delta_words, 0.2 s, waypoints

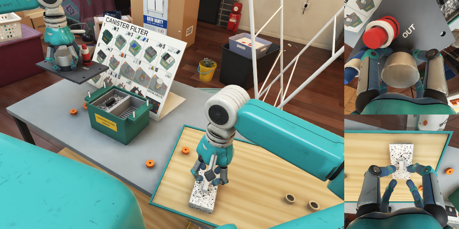R 123 472 348, 0 100 0, -45 0 89, 36, tips 0 -25 123, 25 0 123, 0 24 123, -25 0 123. L -329 370 689, -1 100 0, 87 0 -50, 52, tips 0 31 122, 34 0 122, 0 -33 122, -31 0 122. Base. Camera 566, 4 63 77, 100 -6 0

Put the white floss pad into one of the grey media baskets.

R down 2 close 3t500502499i498500500m500498499r502500500 L up 2 tipaway 0 close 15t501470486i452496464m507548464r538495479 B500500500
